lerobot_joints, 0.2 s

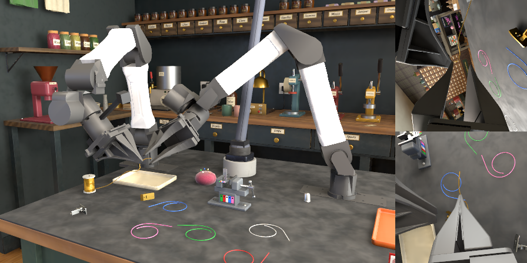R joints 11 12 106 58 50 105, 369 -97 980, -8 64 -77, 99 -2 -12, 0. L joints 74 18 110 14 152 113, 313 -106 969, 92 -3 -38, -32 46 -83, 23. Camera 975 381 1179, -87 -47 -18, -47 88 0
{"right_j1.pos": 10.9, "right_j2.pos": 12.5, "right_j3.pos": 106.4, "right_j4.pos": 58.0, "right_j5.pos": 50.3, "right_j6.pos": 105.3, "right_grip.pos": 0, "left_j1.pos": 73.9, "left_j2.pos": 18.2, "left_j3.pos": 110.3, "left_j4.pos": 14.4, "left_j5.pos": 151.6, "left_j6.pos": 112.8, "left_grip.pos": 31}

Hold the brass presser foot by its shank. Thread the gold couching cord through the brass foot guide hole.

{"right_j1.pos": 10.8, "right_j2.pos": 12.5, "right_j3.pos": 106.5, "right_j4.pos": 57.3, "right_j5.pos": 49.5, "right_j6.pos": 105.8, "right_grip.pos": 0, "left_j1.pos": 73.9, "left_j2.pos": 18.1, "left_j3.pos": 110.5, "left_j4.pos": 14.0, "left_j5.pos": 151.5, "left_j6.pos": 114.3, "left_grip.pos": 31}
